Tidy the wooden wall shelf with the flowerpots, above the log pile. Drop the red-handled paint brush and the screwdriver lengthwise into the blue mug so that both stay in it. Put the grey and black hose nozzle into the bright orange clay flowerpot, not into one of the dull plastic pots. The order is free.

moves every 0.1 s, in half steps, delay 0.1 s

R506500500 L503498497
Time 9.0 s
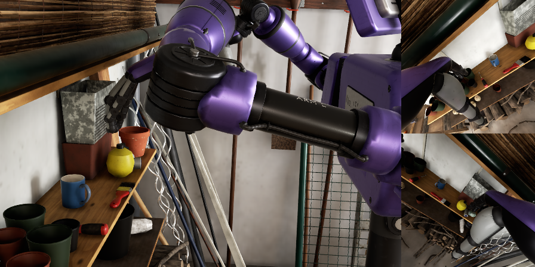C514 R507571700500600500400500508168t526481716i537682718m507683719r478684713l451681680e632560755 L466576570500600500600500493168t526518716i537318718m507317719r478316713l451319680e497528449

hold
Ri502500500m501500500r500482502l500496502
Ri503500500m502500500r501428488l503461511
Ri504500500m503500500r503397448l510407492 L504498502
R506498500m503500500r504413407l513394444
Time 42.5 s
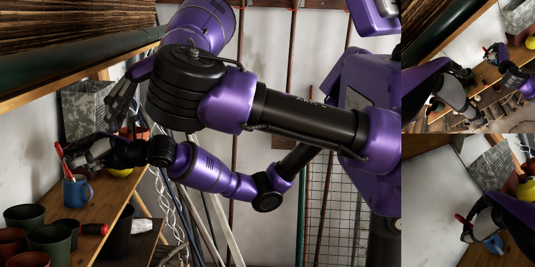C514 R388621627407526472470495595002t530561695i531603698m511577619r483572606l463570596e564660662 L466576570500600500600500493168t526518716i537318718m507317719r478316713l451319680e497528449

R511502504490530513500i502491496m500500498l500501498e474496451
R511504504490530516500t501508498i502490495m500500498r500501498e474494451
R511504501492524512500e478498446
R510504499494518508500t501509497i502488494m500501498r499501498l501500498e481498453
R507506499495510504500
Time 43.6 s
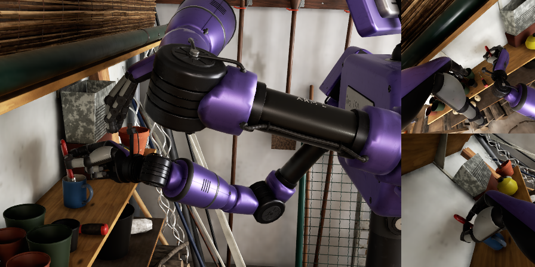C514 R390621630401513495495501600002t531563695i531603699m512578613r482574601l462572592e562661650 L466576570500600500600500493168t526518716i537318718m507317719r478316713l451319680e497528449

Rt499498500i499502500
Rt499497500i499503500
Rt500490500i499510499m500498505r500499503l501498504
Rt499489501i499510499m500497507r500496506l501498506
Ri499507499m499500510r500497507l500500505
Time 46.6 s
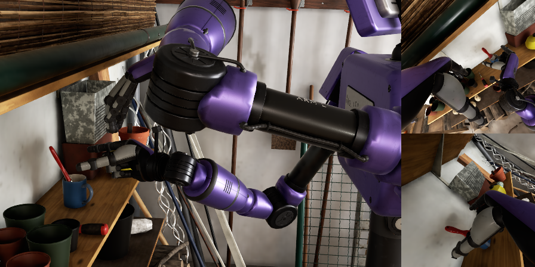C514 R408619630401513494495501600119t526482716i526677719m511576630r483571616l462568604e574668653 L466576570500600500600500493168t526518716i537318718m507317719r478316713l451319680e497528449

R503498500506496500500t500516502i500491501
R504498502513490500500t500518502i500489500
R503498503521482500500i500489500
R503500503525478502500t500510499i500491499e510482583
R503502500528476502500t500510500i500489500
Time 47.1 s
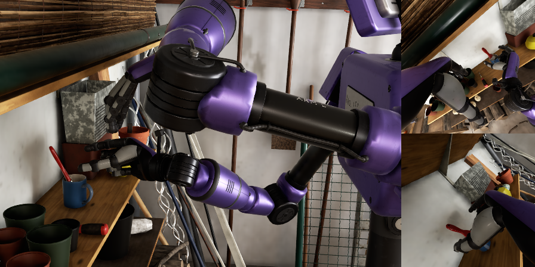C514 R408620629402514486484487598092t526501718i527662720m511576630r483571616l462568604e578666665 L466575570500600500600500493168t526518716i537318718m507317719r478316713l451319680e497528449

R505502496528474502500t500511500i500489500
R505502493528474502500t500512500i500488500
R506504492530474501500t500510500i500489500
R505506491528474500500t500510500i500489500e502458580
R504506489527474501500t500510500i500488500e497454578
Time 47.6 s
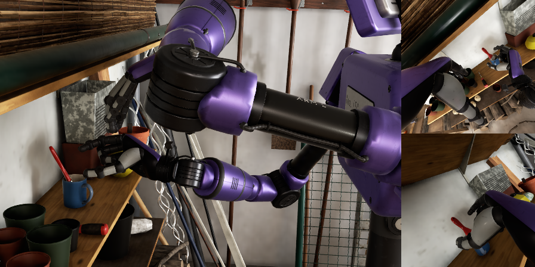C514 R409621626407519469464462585066t526518718i527644720m511576630r483571616l462568604e583659688 L466575570500600500600500493168t526518716i537318718m507317719r478316713l451319680e497528449

R504506489528474502500t500509500i500488500
R505506488528474502500t500509500i500488500
R506504485527474501500t500509500i500488500
R506506485528474500500t500509500i500488500
R504508486530474501500t500510500i500487500e483446551
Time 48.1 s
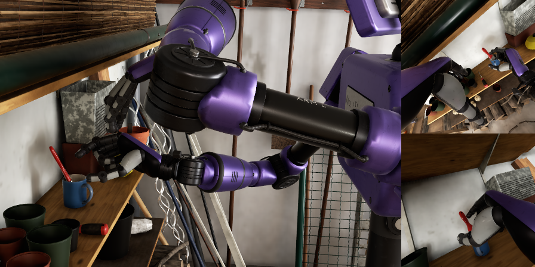C514 R409624621415528455448442562042t526533718i527625720m511576630r483571616l462568604e585647706 L466575570500600500600500493168t526518716i537318718m507317719r478316713l451319680e497528449

R504508486528476502500t500510500i500494500e479446546
R504506483527476501500t500511500i499494500e477446541
R506506482528474500500t500503499i500495499r500500499
R506506482528474500500t500502500i499498500
R506508482528474500500t500503499i500496499
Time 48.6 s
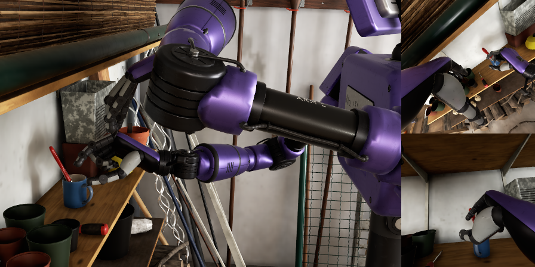C514 R410627615426540446438428532026t526543717i527616719m511576630r483571615l462568604e583633719 L466575570500600500600500493168t526518716i537318718m507317719r478316713l451319680e497528449

R505506481530476501500t500511498i501491498m500500496r500500496l501501497
R503506482530476501500t500504500i500499500m499500500r499500500l501500500
R506506479528476500500t500502500i501497500m499500500r499500500l501500499
R506504479527476501500t500495501i500505501m499500502r500500502l500500501
R505504481530476501500t500499501m499500501l500500501
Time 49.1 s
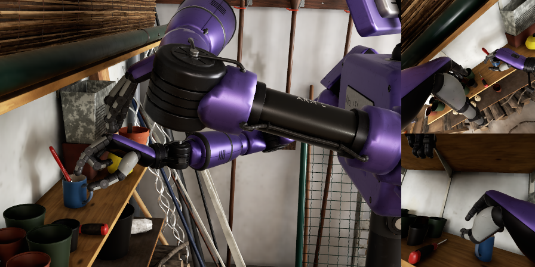C514 R411630609437554444436423498019t526549717i528612719m510576629r482570615l463568603e576617726 L466576570500600500600500493168t526518716i537318718m507317719r478316713l451319680e497528449

R505504478528474500500
R503502479528476500500
R505504478528476500500i500501500m499500500
R505504478528478500500
R503504476530478501500m498500500
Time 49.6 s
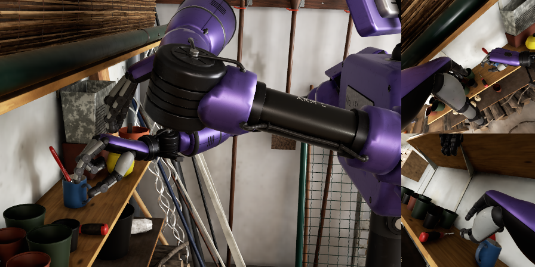C514 R412634603449567447441427465021t526548718i529615719m509576630r483570615l462568604e565596729 L466576570500600500600500493168t526518716i537318718m507317719r478316713l451319680e497528449

R503504476530476501500i501501500
R504502473531476500500m498500500e433430470
R502502475531478500500i502501500e434434464
R504504473531478500500i500501500e430436457
R504502473530478501500i500501500m499500500
